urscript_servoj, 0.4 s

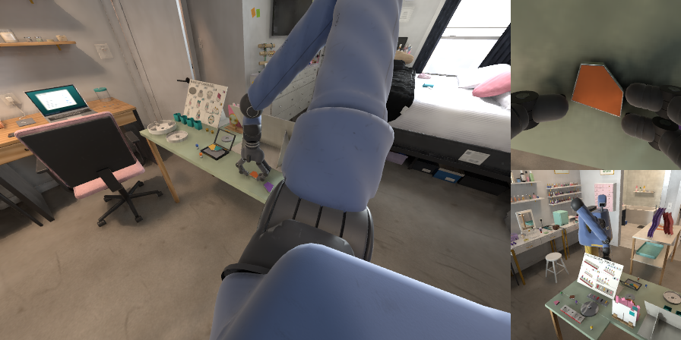R joints 2 130 -43 130 -37 10 -63, 361 -665 808, 0 0 -100, -100 -3 0, 49, tips 0 -36 159, 15 35 161, -15 35 161. Torso joints 549. Base. Head -66 39. Camera 87 -86 1375, 32 -71 -63, -91 -41 0
servoj([0.0427, 2.2723, -0.7490, 2.2730, -0.6435, 0.1734, -1.1063])
rq_move(174)
set_thumb([0.000, -0.036, 0.159])
set_index([0.015, 0.035, 0.161])
set_middle([-0.015, 0.035, 0.161])
set_torso([0.549])
set_base([0.000, 0.000, 0.0000])
set_head([-1.1496, 0.6810])

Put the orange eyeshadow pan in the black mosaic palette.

servoj([0.0432, 2.2727, -0.7493, 2.2736, -0.6433, 0.1723, -1.1060])
rq_move(214)
set_thumb([0.000, -0.025, 0.159])
set_index([0.015, 0.023, 0.161])
set_middle([-0.015, 0.023, 0.161])
set_base([0.000, 0.000, 0.0001])
